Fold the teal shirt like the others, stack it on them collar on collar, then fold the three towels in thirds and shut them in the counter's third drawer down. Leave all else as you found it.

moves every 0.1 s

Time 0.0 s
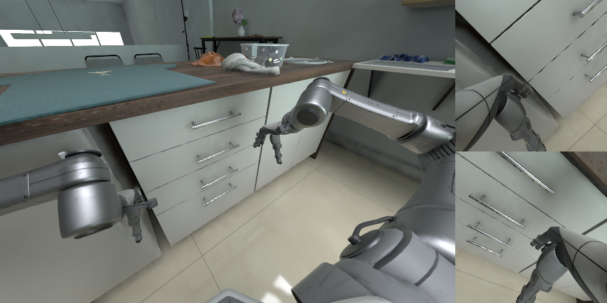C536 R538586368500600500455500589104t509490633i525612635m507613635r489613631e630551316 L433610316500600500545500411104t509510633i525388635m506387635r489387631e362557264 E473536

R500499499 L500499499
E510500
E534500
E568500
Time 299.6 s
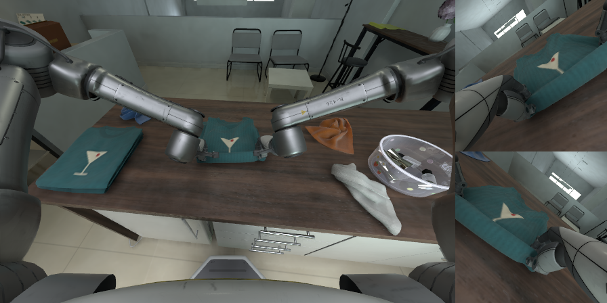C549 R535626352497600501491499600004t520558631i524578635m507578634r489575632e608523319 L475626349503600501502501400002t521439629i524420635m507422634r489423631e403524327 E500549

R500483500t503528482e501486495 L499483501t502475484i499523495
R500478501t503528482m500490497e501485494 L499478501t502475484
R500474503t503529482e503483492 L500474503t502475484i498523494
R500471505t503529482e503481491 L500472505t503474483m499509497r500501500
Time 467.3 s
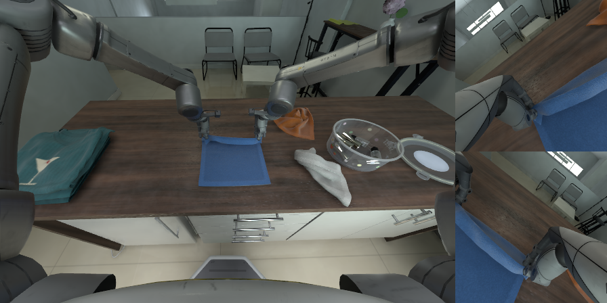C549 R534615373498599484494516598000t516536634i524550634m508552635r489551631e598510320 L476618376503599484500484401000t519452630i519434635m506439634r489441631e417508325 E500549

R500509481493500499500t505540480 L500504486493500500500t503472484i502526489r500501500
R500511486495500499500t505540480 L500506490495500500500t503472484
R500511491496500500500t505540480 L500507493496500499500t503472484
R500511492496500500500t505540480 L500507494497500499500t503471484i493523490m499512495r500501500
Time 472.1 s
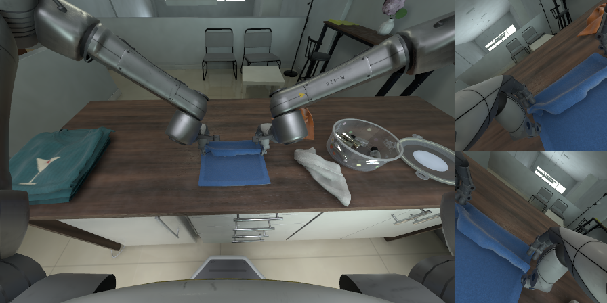C549 R534617359497600505494495600042t514521634i525580635m507580635r489580632e601509318 L476617360504600505500505400042t514478634i525420635m507420635r489420631e418502324 E500549

hold
hold
hold
R499503505499500501500 L508503503499500499500
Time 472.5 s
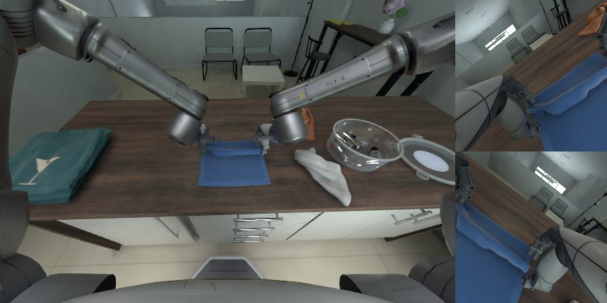C549 R534617359497600505494495600042t514521634i525580635m507580635r489580632e601509318 L477617360504600505500505400042t514478634i525420635m507420635r489420631e418502324 E500549

R499507513498500503500 L515507507499500497500
R500511518497500503500 L519510510498500497500e513512509
R500510517498500503500 L517511510498500497500e513511509
R500508511 L510509508
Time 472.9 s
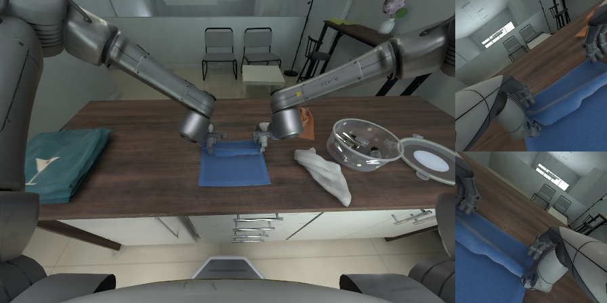C549 R534622366493600501494498600042t514521634i525580635m507580635r489580632e601513319 L484622364507600502500502400042t514478634i525420635m507420635r489420631e423507326 E500549

R500506506 L503507504
R499506503 L500506502
R499506503 L499506503
R500507503 L499506504
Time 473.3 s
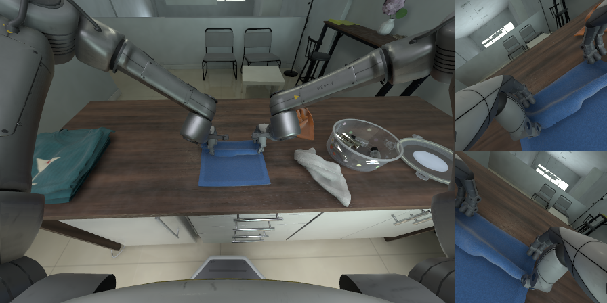C549 R534624368492600501494498600042t514521634i525580635m507580635r489580632e600516321 L485625366508600502500502400042t514478634i525420635m507420635r489420631e424510328 E500549

R500507504 L499507503
R499506503 L500506502
R499506502 L500505502
R499505502 L500504503
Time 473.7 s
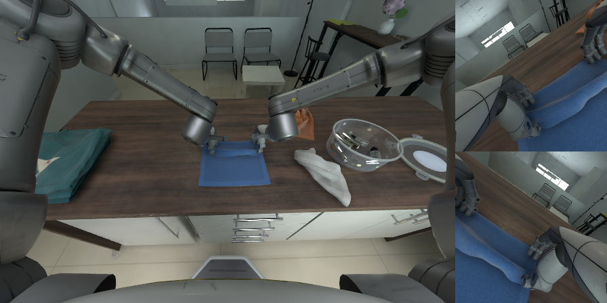C549 R534627370492600501494498600042t514522634i525580635m507579635r489580632e599518322 L484628368508600502500502400042t514478634i525420635m506421635r489420631e425512329 E500549

R500504502 L499504503
Lm500499501
Rm500502500 Li500499501
Rt500501500
Lt500499500
Rm500503501 Lm500497501
Rt500499500i500503500m499506501r500502500 Lt500501500i500497500m500495501r500498500
